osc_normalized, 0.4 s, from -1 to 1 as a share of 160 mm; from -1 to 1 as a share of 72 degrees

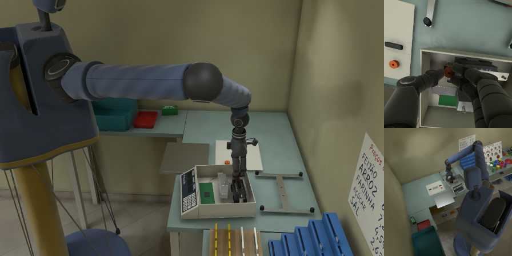R 684 -470 88, 0 0 -100, -36 -93 0, 13, tips 0 -18 176, 15 17 178, -15 16 178. Base. Camera -78 -1553 1048, 39 78 -49, 89 -45 -1

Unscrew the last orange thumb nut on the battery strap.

[-0.009, 0.001, 0.000, -0.004, -0.003, 0.433, 1.00, 0.000, 0.011, -0.001, 0.000, -0.006, -0.004, 0.000, 0.000, 0.000, 0.000, 0.000, 0.000]
